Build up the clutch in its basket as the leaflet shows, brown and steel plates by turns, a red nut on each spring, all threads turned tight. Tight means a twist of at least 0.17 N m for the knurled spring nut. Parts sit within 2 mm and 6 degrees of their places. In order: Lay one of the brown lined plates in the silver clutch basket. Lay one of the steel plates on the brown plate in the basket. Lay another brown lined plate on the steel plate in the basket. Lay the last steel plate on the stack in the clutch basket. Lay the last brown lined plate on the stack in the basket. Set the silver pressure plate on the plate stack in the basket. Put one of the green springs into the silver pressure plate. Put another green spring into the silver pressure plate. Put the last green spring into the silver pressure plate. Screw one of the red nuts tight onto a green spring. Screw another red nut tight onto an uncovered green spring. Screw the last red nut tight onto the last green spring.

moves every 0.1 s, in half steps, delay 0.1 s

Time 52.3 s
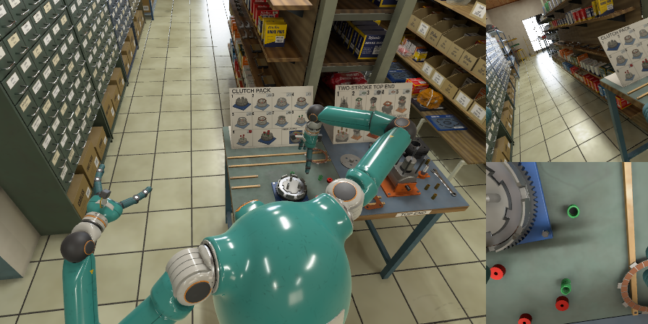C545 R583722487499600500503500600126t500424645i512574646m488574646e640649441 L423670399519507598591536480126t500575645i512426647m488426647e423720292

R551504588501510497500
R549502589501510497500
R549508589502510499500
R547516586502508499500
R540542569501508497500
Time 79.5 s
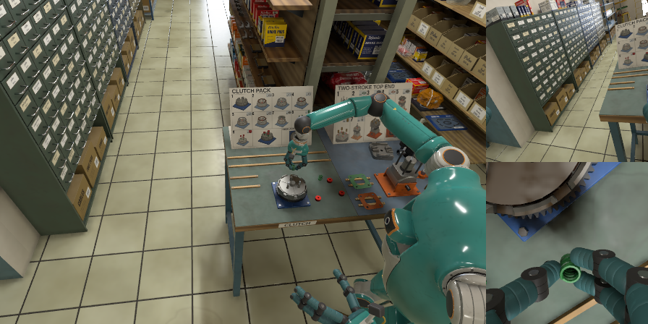C545 R572734486499600500413499549007t500487645i512511646m488512647e643659495 L556670322446507584580536549126t500575645i512426647m488426647e630720245

R481424439t500508497
R472446417
R467470403
R466484402502500499500
R469492407e450488457
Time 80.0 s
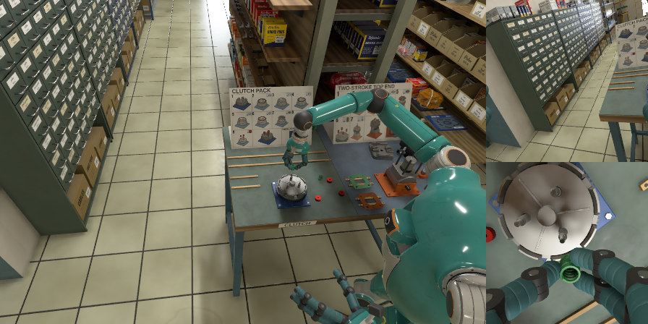C545 R565718467500600500413500548007t500487645i512511646m488512647e637651489 L556670322446507584580536549126t500575645i512426647m488426647e630720245

R479506431
R487516461
R495514487
R499506498498500501500
hold
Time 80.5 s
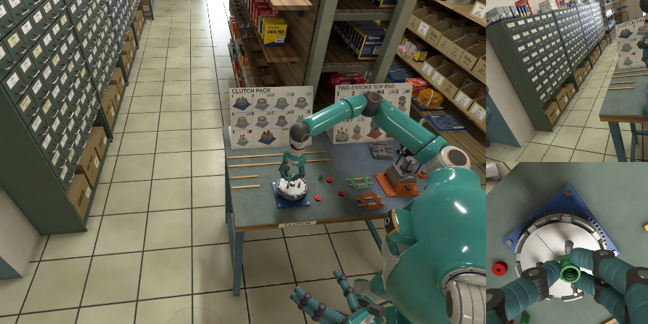C545 R561720454500600500413500549007t500487645i512511646m488512647e629650482 L556670322446507584580536549126t500575645i512426647m488426647e630720245

hold
R501502497
R501506497
R499516498501500502500
R500526500
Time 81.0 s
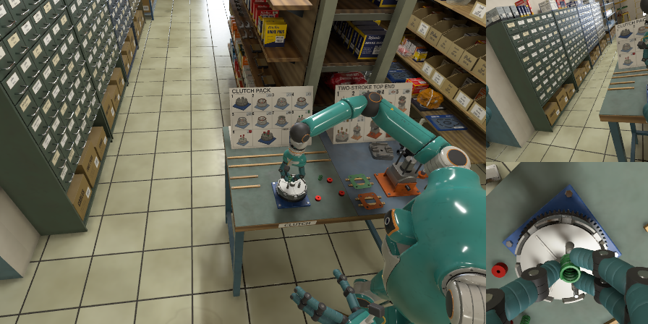C545 R561721454500600500413500549007t500487645i512511646m488512647e629651482 L556670322446507584580536549126t500575645i512426647m488426647e630720245

R500534500
R500536500
R500532500
R500524500t500506498i500495499m500494498
R500514500t500502499i500498499m500498499
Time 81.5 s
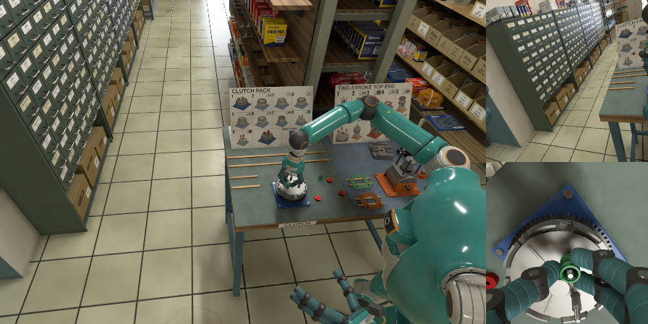C545 R561730454499600501413499549007t500487645i512510646m488512646e628655483 L556670322446507584580536549126t500575645i512426647m488426647e630720245

Rt500499500i500501500m500501500
Rt500498500i500502500m500502500
Rt500497500i500504500m500503500
Rt500496500i500505500m500504500
Rt500495500i500506500m500505500
